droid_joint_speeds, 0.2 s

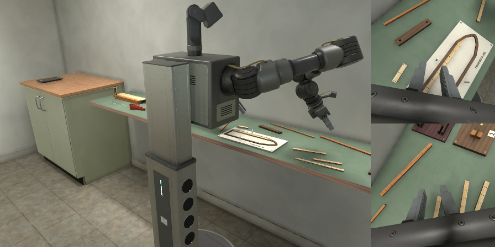R joints 111 40 -127 124 -84 -26 41, 508 -407 146, 38 -42 -83, -74 -67 0, 28. L joints 86 32 -95 128 -53 -27 -65, 465 51 138, 31 -53 -79, -86 -50 0, 28. Torso joints 742. Base. Camera -844 -924 651, 63 70 -34, 74 -68 -4

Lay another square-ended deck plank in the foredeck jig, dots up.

[0.06, -0.12, -0.35, 0.09, 0.12, 0.09, 0.54, 0.74, -0.10, 0.39, 0.02, 0.09, 0.14, 0.13, -0.40, 0.75, -0.001, 0.000, 0.000, 0.00]
